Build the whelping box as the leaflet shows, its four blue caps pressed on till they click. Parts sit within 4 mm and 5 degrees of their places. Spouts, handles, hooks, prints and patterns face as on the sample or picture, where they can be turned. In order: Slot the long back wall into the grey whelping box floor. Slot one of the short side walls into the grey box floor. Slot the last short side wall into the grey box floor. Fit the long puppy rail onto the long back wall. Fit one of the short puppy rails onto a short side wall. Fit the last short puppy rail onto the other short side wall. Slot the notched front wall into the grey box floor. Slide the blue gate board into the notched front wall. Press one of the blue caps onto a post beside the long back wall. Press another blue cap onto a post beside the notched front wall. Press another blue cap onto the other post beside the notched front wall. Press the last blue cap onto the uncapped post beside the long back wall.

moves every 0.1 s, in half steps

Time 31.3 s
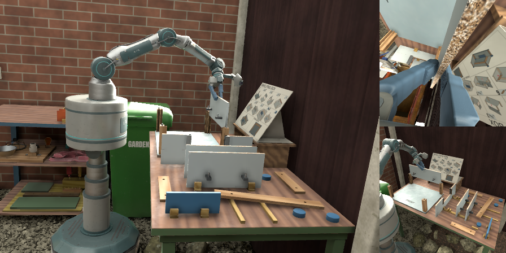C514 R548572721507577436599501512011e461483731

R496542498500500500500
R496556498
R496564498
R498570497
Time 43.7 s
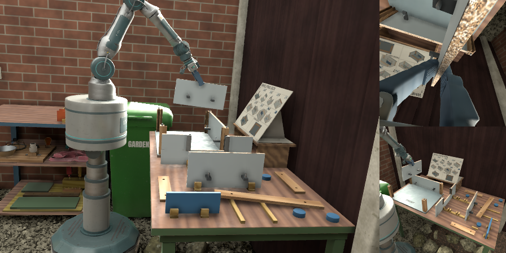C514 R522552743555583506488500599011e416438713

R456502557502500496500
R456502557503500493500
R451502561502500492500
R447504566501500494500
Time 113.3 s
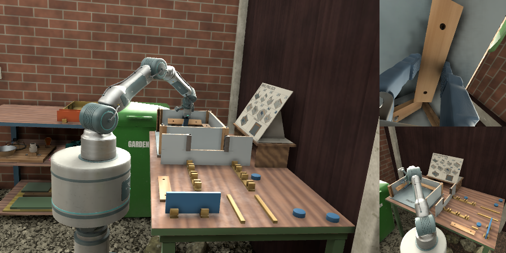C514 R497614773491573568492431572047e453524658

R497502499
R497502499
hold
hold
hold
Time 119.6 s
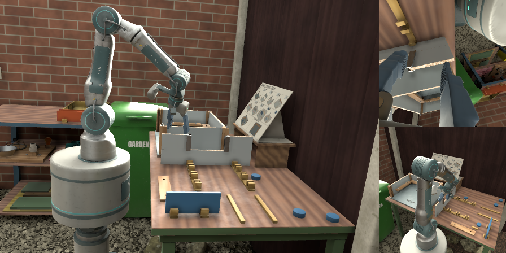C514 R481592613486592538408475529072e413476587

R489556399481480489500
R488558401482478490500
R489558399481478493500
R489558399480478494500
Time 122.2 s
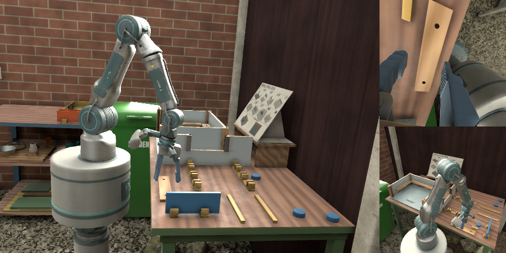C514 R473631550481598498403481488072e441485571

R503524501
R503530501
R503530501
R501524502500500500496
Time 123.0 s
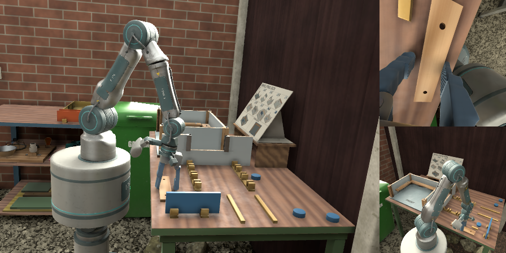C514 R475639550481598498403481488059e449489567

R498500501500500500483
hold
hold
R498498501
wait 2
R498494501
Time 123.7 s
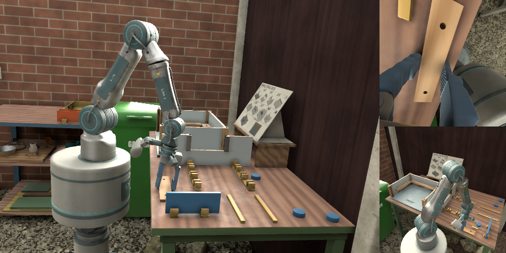C514 R475639550481598498403481488047e449489567

R499486503500498500500
R501472509498496501500
R504456517498494501500
R505440530497490502500
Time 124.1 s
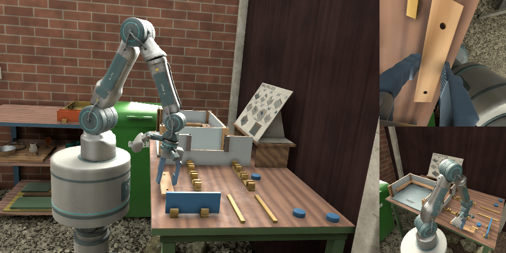C514 R476634551480598496403480486047e445487570

R508426542497484502500
R513418556495480503500
R516412564496476505500
R518412567494476506500
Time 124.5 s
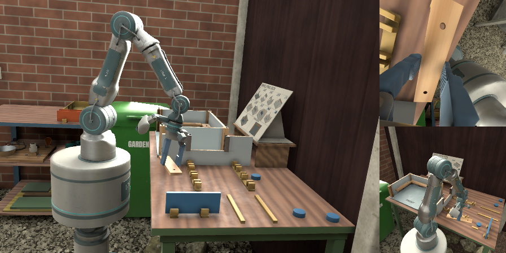C514 R479615563478597489407476471047e433481581

R516410568496474505500
R516412568496474505500
R516412568496474505500
R518422572494474506500
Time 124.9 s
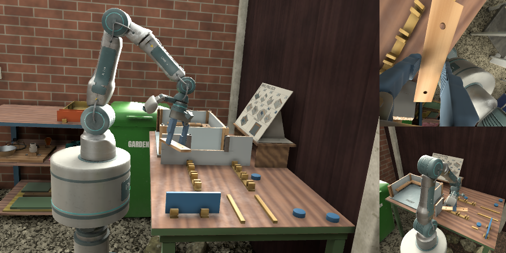C514 R483598577478596481415472456047e422478587

R519432576493472504500
R519450583492470505500
R522464588492468505500
R526476595492464505500
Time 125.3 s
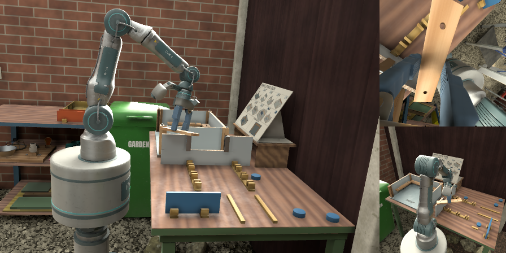C514 R487588595480593469428465441047e421478591

R527484600492462505500
R525486601492462505500
R527488600492464505500
R528488601492464505500
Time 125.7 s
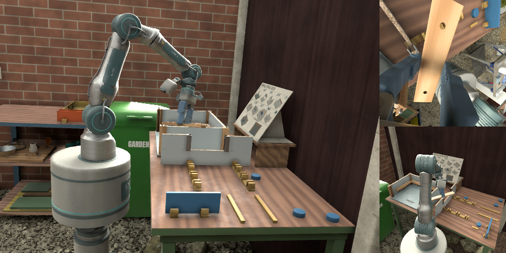C514 R493585616486590458447458427047e428480600

R530490600492462505500
R528492601490462507500
R528494601490464507500
R529500603491464508500
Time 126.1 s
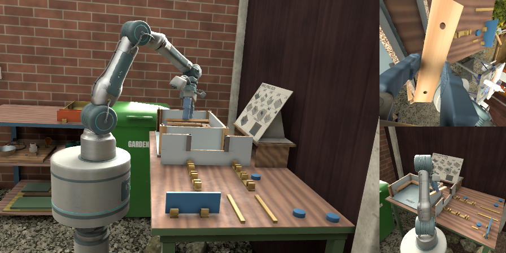C514 R499584634493586450467450420047e436485613

R530504600491464508500
R530508600489464509500
R528512601489464509500
R527518592489466509500
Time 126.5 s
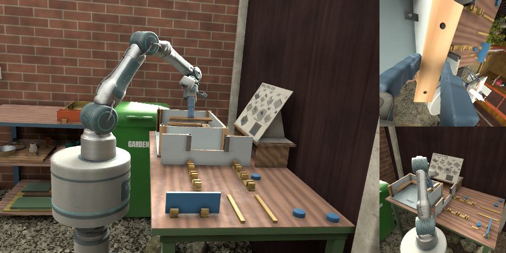C514 R506587659502581441495441419047e444495630

R523526578490472507500
R520536552489478505500
R513546527489484502500
R507556500491492501500
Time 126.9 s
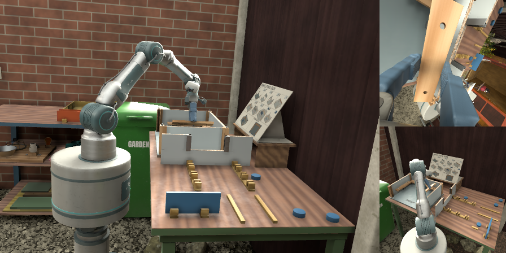C514 R509594668507576436508436424047e449505642

R503562483492498498500
R502560477492500498500
R500552481493500500500
R500536486496500501500
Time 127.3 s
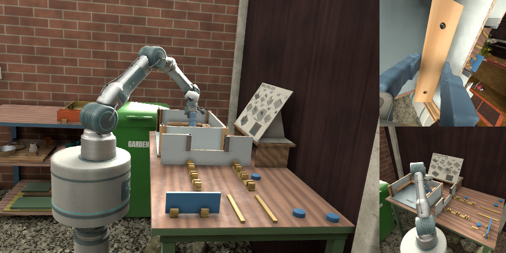C514 R510607665508572431509431429047e452511646

R500522488497500499500
R498508494
hold
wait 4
R498496497
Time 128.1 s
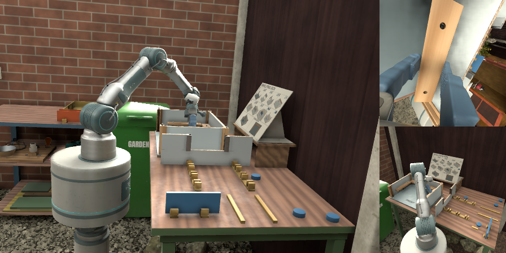C514 R510609664508571431509430429047e453512647

R497496495
hold
hold
hold
R500506493
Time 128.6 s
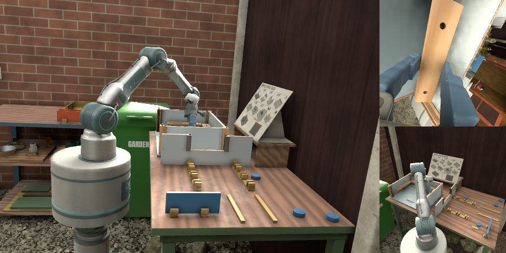C514 R510609664508571431509430429047e453512646

R503516486499500498500
R502516484
R501512490
R498508494
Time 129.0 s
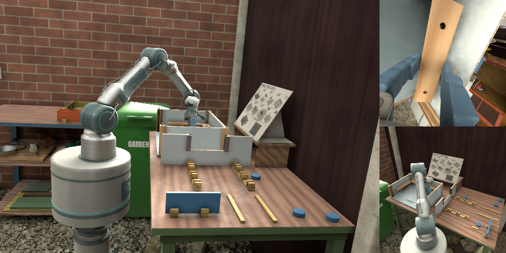C514 R511613661509571430508430429047e454512646

R498506494
R498502494
R499500496
R498500497
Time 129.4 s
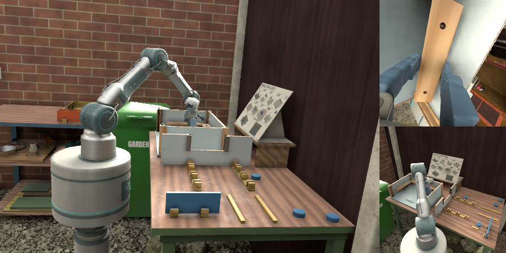C514 R511614661509571430508430429047e454513646

hold
R498500497
hold
hold
R499496498
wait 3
R498498497502500499514
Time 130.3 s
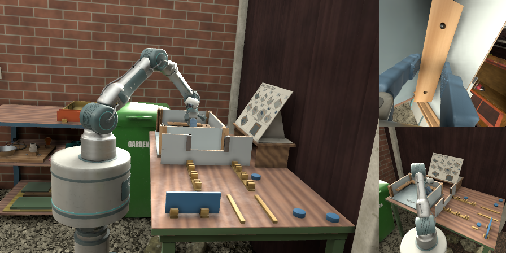C514 R511614661509571430509430429047e454513646

R498500497
R499496498
R498492501501500502500
R496488505
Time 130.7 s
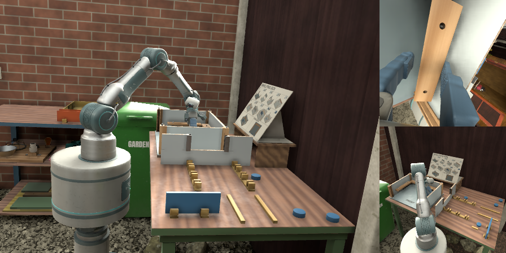C514 R511614661508572431509430429061e454512646

R497488509
R497494509
R497500507
hold
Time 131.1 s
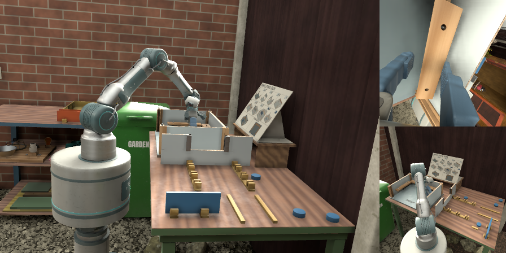C514 R511613663508572431509430429061e454513647

hold
hold
R497504499
R497510499
R498516494
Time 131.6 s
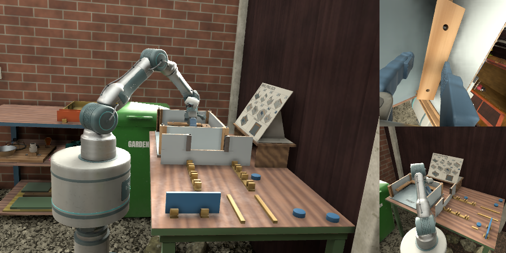C514 R511614663508572431509430429061e454514647

R499516491
R498514489
R498512494
R498508494
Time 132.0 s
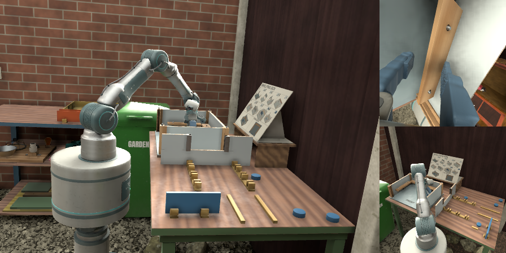C514 R511617662508572431509430429061e455514648

R499506496
hold
hold
hold
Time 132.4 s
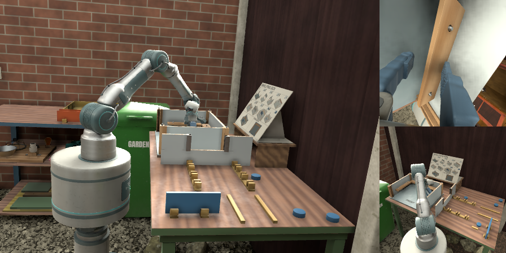C514 R511619661508572431509430429061e455515648

R498488501499500498500
R496476505
R494456513
R496438519
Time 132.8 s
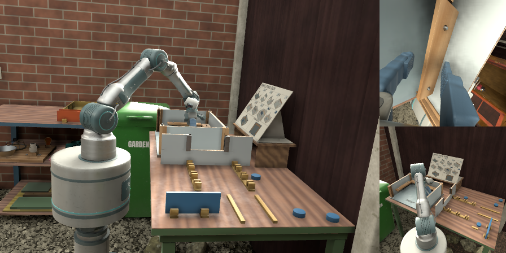C514 R510613664509571430508430429061e454514648

R496420527
R494412528502500499500
R497416517508500497500
R503424498512498497492
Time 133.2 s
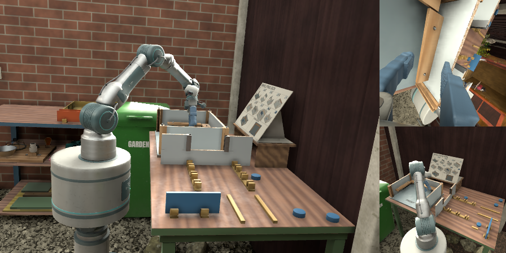C514 R510597668510574433508432427061e450509645

R512442471520498494500
R518458450526496492482
R523468433531496489500
R525474424534494490493
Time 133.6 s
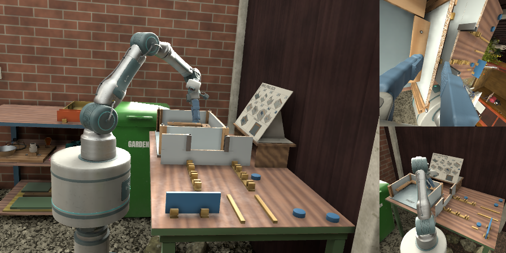C514 R514589658516584449507447415038e444496631

R525482421536494489500
R525488421536494489500
R526498423536494489500
R525508424534494490500
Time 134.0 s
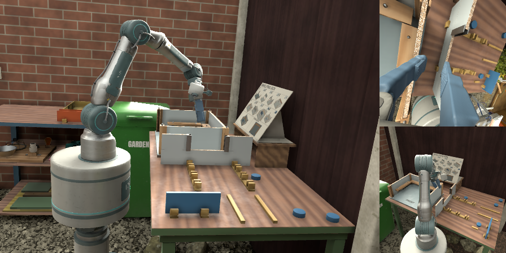C514 R520588642524593473508470405036e436485612

R522528428531494489500
R521546434529494490500
R519566442526496492500
R518576447523496492500
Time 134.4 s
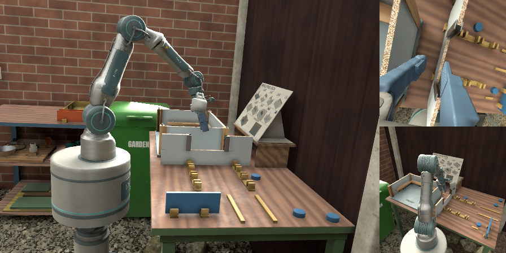C514 R525599629530595493510490401036e433482601

R513578458519498492500
R509566466514498493500
R505548478509498496500
R503532486505498497500
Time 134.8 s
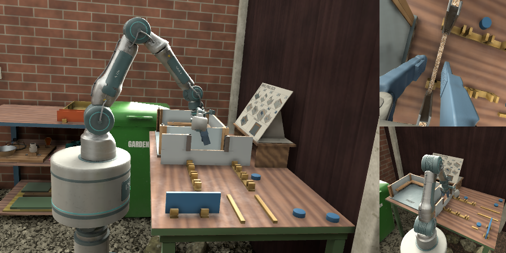C514 R527612623534594503512499401036e439483599

R500514493
hold
hold
hold
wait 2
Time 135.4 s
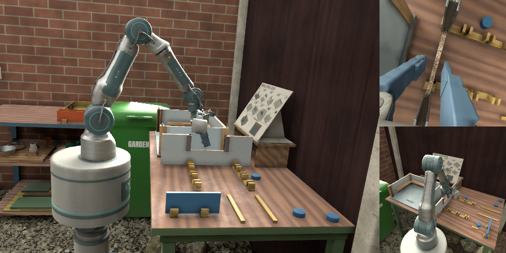C514 R527613622534594503512499401036e441484599

R500498500
R498500501
R498498501
hold
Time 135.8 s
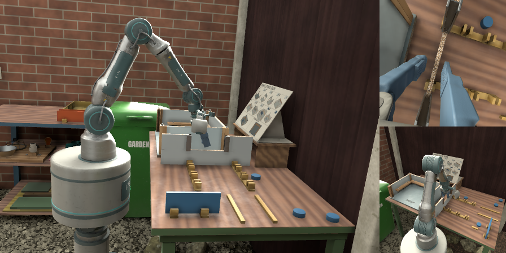C514 R527613623534594503512499401036e441484599

hold
hold
R500508500501500502497
R501518502501500502491
R505534504
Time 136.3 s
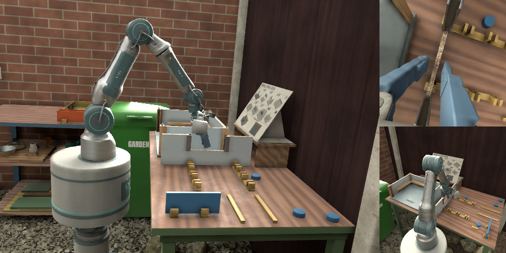C514 R527615623533594504512500401027e443485600

R506542506
R504544507
R502536506502500499495
R499522506
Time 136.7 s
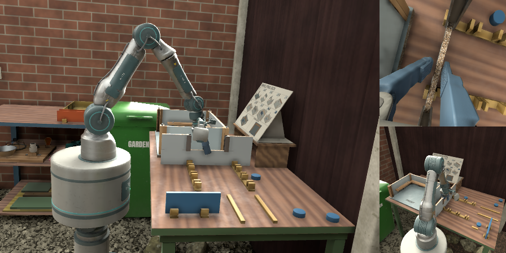C514 R529624624533594504512500401022e450488602

R497512507
hold
hold
R499498498500500500478
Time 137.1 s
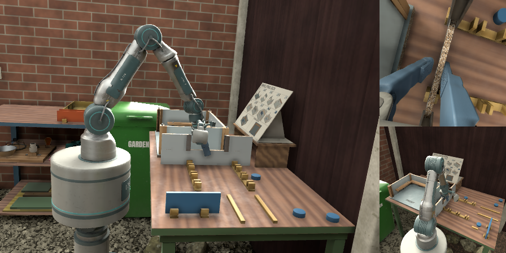C514 R528626625534594504512500401022e451489603

hold
hold
hold
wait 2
R497492499
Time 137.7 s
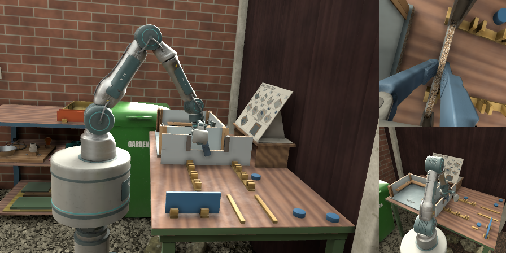C514 R529626625534594504512500401011e451489603

R497486499
R497468499
R497448499
R497422499
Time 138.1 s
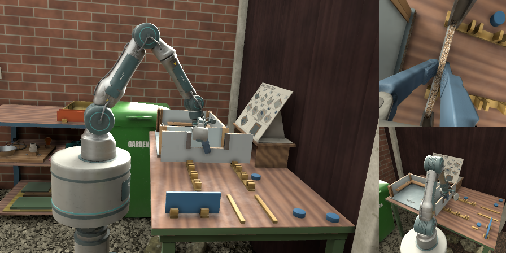C514 R528621625533594504512500401011e447487602

R499406498
R499392498
R499388498
R493388504502504499500
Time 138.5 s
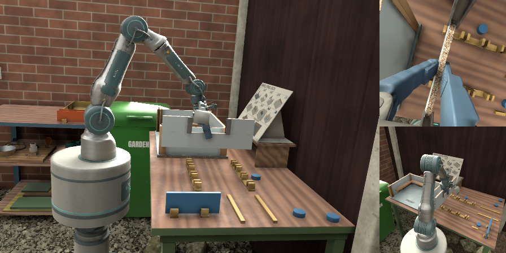C514 R528601625533594504512500401011e435482598

R488396515502508499500
R477410527500514500500
R467422541500520500500
R456440553500528500500
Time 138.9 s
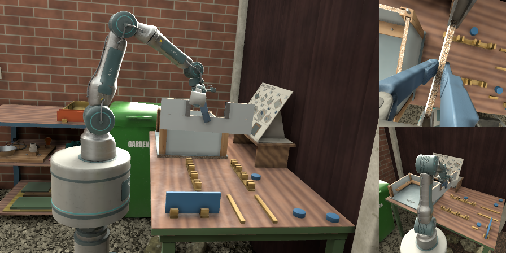C514 R525582630533594500501500400011e424479596

R448454563500532500500
R442470569500536500500
R441480570503536501500
R439488571503536501500
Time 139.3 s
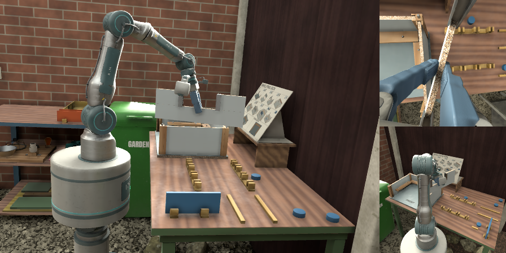C514 R514576644533594491475499403011e420478599

R439490571501536502500
R438490574501536502500
R438490574504536502500
R437490572504536502500
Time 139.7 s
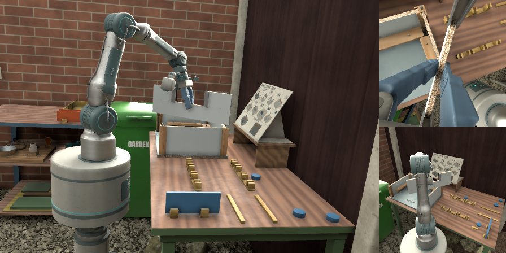C514 R503574658530594483453500412011e421479606

R437490572502536503500
R438490574501536502500
R438490574501536502500
R438490574503538501500
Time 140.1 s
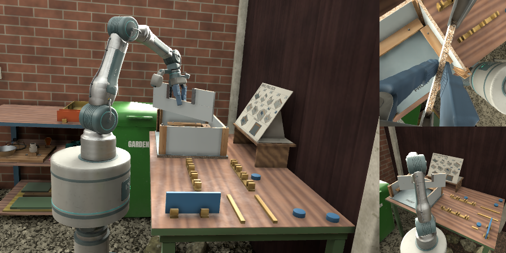C514 R489573675523594475428500431011e423482615

R438490574504538502500
R438490574502536503500
R438490574501536502500
R438490574503536501500
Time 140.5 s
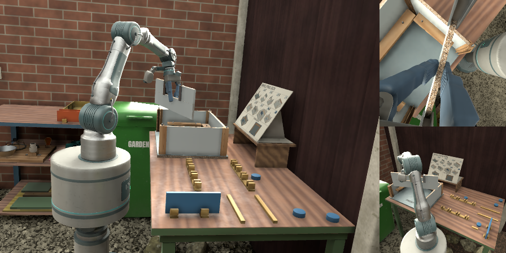C514 R477571690515594470411500454011e424486627

R437492575503536501500
R439496571503536501500
R444502565501534502500
R456516553502526503500
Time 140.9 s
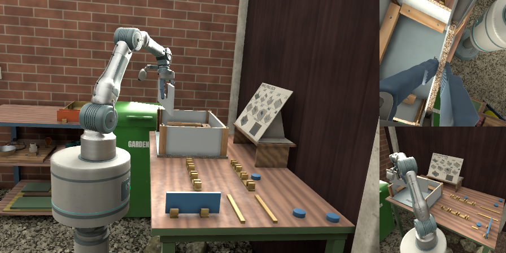C514 R465571705508594468402501479011e424492638

R466528539503518501500
R481538522503510501500
R489538509501506502500
R497526502
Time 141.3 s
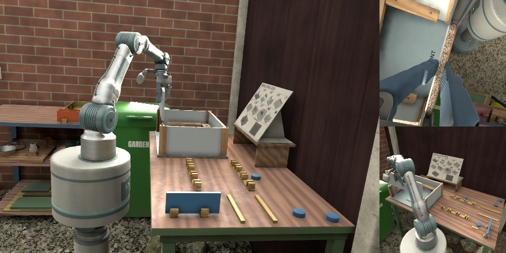C514 R460579711503595468401500488011e425496644

R497514499
hold
hold
hold
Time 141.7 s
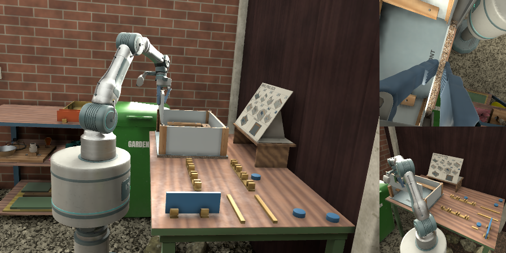C514 R460581711503595468401499489011e425497644

hold
hold
hold
R498494497
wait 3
R499498498501500497500
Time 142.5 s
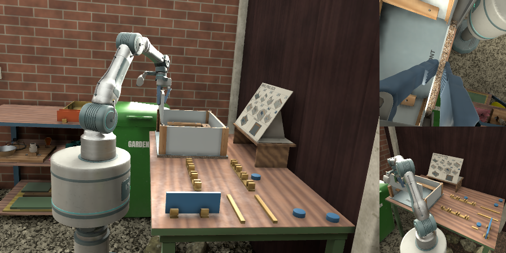C514 R460581711503595468401499489011e425496644

R498502497
R496504498501498497500
R496506498499498498500
R497506499
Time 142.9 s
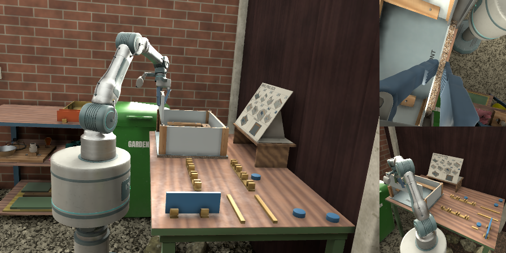C514 R460583711505595468401501488011e425496644

R499506498
R499504496
R498502494
R499500491
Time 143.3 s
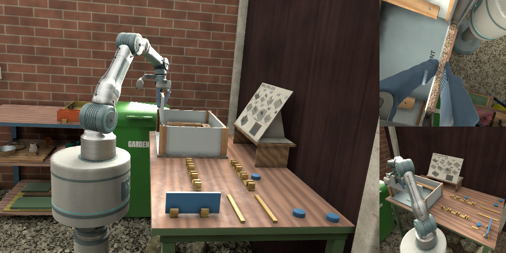C514 R460585710505595468401501488011e425497645

R499500491
R498502494
R498504497
R499506498
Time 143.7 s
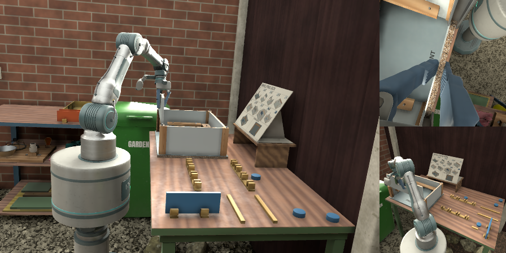C514 R460586710505595468401501488011e425497645

R499504498499500498500
R497506499497500499500
R498504501
hold
